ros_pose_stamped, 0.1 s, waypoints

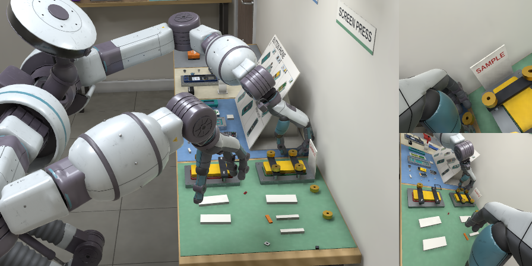R 610 -349 165, -1 0 -100, 66 75 0, 119, tips 21 -14 152, 33 130 154, 9 130 154. L 852 73 26, 0 1 -100, -100 -5 0, 34, tips 21 -31 153, 34 -85 154, 9 -85 155. Camera 593 -1417 838, -2 89 -45, 100 1 -2
right_pose: {position: {x: 0.6102, y: -0.3491, z: 0.1646}, orientation: {x: -0.351, y: -0.936, z: 0.000, w: 0.004}}
right_gripper: {position: 0.1190}
right_thumb: {thumb_x: 0.0211, thumb_y: -0.0141, thumb_z: 0.1517}
right_index: {index_x: 0.0334, index_y: 0.1299, index_z: 0.1536}
right_middle: {middle_x: 0.0090, middle_y: 0.1300, middle_z: 0.1543}
left_pose: {position: {x: 0.8521, y: 0.0728, z: 0.0258}, orientation: {x: -0.726, y: 0.688, z: 0.004, w: 0.001}}
left_gripper: {position: 0.0336}
left_thumb: {thumb_x: 0.0214, thumb_y: -0.0310, thumb_z: 0.1533}
left_index: {index_x: 0.0340, index_y: -0.0849, index_z: 0.1545}
left_middle: {middle_x: 0.0087, middle_y: -0.0851, middle_z: 0.1549}

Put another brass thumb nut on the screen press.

right_pose: {position: {x: 0.6099, y: -0.3499, z: 0.1646}, orientation: {x: -0.351, y: -0.936, z: 0.000, w: 0.004}}
right_thumb: {thumb_x: 0.0212, thumb_y: -0.0142, thumb_z: 0.1520}
right_index: {index_x: 0.0338, index_y: 0.1303, index_z: 0.1532}
right_middle: {middle_x: 0.0090, middle_y: 0.1302, middle_z: 0.1542}
left_pose: {position: {x: 0.8522, y: 0.0728, z: 0.0209}, orientation: {x: -0.726, y: 0.688, z: 0.004, w: 0.001}}
left_gripper: {position: 0.0345}
left_thumb: {thumb_x: 0.0212, thumb_y: -0.0305, thumb_z: 0.1536}
left_middle: {middle_x: 0.0088, middle_y: -0.0849, middle_z: 0.1552}
